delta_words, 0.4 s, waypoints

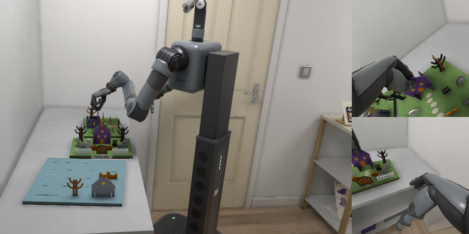R -139 686 2140, -19 85 -50, -86 10 50, 96, tips 17 -13 122, 29 106 123, 6 107 125, -18 107 121. L -393 633 1939, -6 100 -1, 98 6 20, 0, tips 16 -41 123, 24 -55 124, 6 -54 124, -14 -43 57. Base. Camera 764, 3 32 95, 100 -9 0

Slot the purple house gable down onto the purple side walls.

R right 0 tipaway 0t500500500 L down 13 tipaway 0 open 1t504473487i499514494m500512494r500500500 B500500500
